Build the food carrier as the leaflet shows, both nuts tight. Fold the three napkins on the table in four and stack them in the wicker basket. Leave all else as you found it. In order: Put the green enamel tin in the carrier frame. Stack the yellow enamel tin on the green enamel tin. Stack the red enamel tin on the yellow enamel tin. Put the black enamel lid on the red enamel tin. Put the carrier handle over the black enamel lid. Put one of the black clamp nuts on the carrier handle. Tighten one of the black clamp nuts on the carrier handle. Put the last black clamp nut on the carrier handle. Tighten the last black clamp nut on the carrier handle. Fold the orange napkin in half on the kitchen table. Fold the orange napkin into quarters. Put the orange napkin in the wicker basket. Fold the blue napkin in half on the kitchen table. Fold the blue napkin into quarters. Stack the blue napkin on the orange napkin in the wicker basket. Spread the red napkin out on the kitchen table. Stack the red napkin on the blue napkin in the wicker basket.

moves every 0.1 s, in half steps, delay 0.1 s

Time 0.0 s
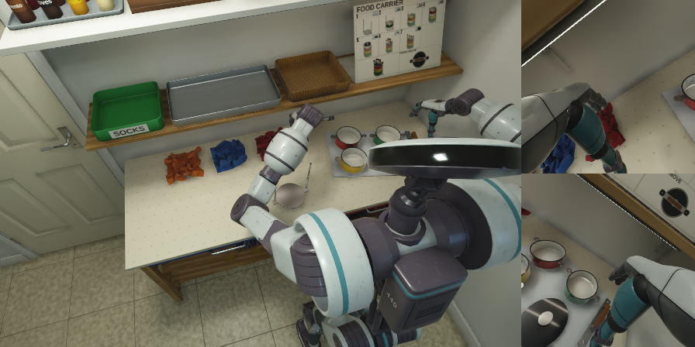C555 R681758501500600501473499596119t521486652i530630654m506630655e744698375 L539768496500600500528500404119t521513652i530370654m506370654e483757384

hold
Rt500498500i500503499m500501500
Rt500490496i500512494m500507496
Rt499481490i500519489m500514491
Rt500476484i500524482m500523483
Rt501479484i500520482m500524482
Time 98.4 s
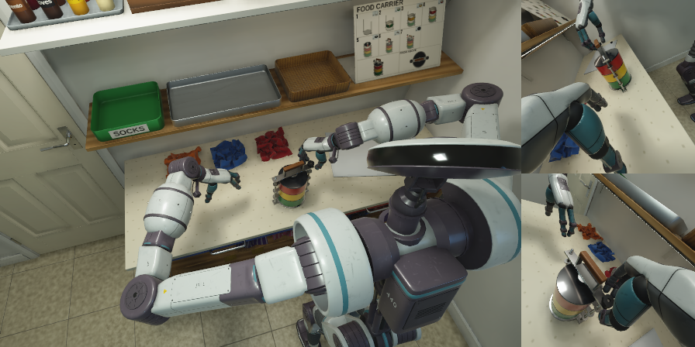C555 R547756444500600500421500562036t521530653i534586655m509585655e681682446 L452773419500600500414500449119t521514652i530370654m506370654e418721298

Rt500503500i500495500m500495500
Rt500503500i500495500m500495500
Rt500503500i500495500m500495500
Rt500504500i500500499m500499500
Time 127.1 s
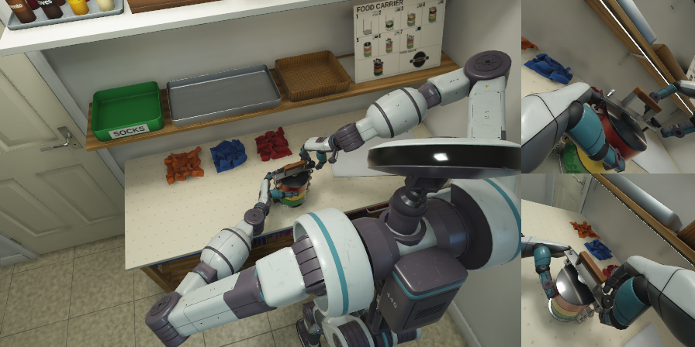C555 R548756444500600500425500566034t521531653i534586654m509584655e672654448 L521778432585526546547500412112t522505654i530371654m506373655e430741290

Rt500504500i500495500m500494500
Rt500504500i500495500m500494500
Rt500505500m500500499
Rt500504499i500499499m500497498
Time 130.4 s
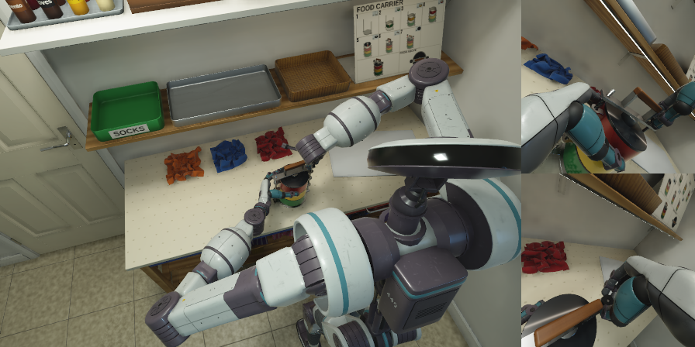C555 R548757444500600501550499586019t522538653i534578655m509576655e634666456 L521778432585526546547500412112t522505654i530371654m506373655e430741290

Rt500499500i500501500m500501500
R498500501
Ri500501500
Rt500499500m500501500 Lt500488502i499511503m501506501
Rt500497500i500503500m500503500
Rt500493500i500507500m500509500
Rt500490500i500510500m500513499
Rt500493500i500507500m500510499
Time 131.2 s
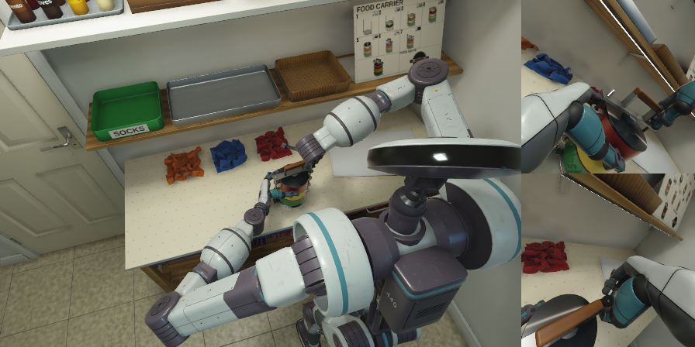C555 R547757444500600501550499586029t521533653i534583655m509582655e634666456 L521778432585526546547500412112t522505654i529372654m506374655e430741290

Rt500497500m500504499
Rm500499500
R500500500500498500500
R502500499498484501500
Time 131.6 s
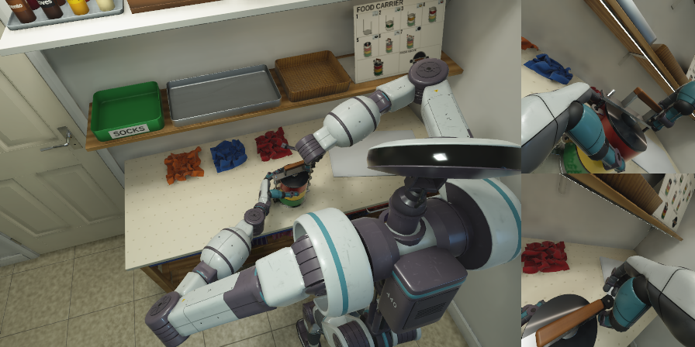C555 R547757444500600501550500587043t521527653i534590655m509590654e634666456 L521778432585526546547500412112t522505654i529372654m506374655e430741290

R504498499498466501500e528480496
R504498501500438500500
R502500499501414502500e576464487
R502500499499404503500
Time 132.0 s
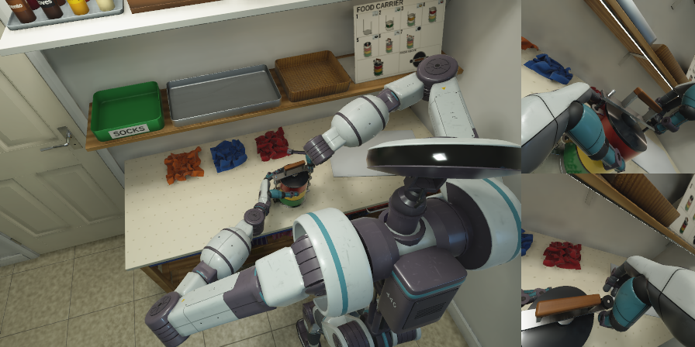C555 R548757444501600500519500598043t521527653i534590655m509589654e640662456 L521778432585526546547500412112t522505654i529372654m507374655e430741290

R502498499499400503500e610472475
R502500499499400503500
R502498499499404503500e604476469
R504500501497424503500
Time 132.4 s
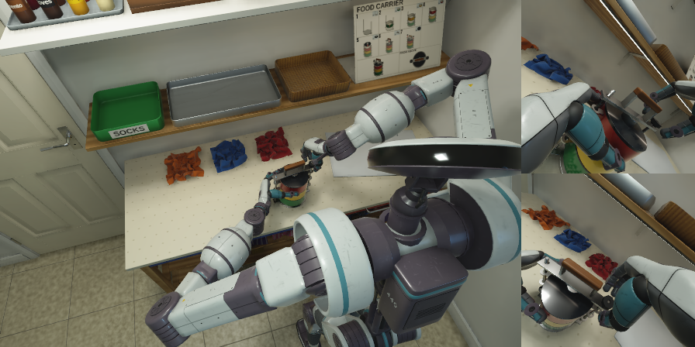C555 R548757444502600501449500586043t521527653i534590655m509589654e660656452 L521778432585526546547500412112t521505654i529372654m506374655e430741289

R503498501498450505500
R502500499498476505500
R502500499499492503500
hold
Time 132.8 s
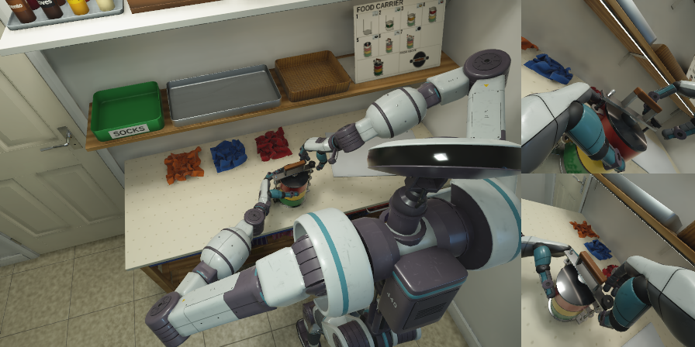C555 R548756444500600501425500566043t521527653i534590655m509589654e671653448 L521778432585526546547500412112t522505654i529372654m507374655e430741289

Rt500502500i500498500m500498500
Rt500505500i500494500m500495500
hold
Rt500505500i500494500m500495500
Rt500504500i500494500m500495500
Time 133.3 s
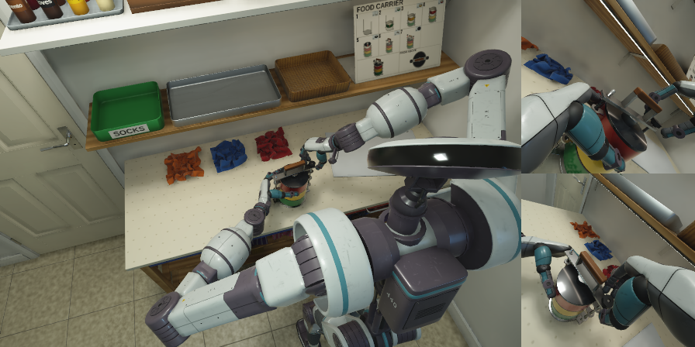C555 R548756444500600500425500566034t521531653i534584655m509585654e671653448 L521778432585526546547500412112t522505654i529372654m507374655e430741289

Rt500504500i500494500m500495500
Rt500504500i500494500m500495500 Li500510503m499505501
Rt500504500i500494500m500495500
Rt500501500i499499500m500498500
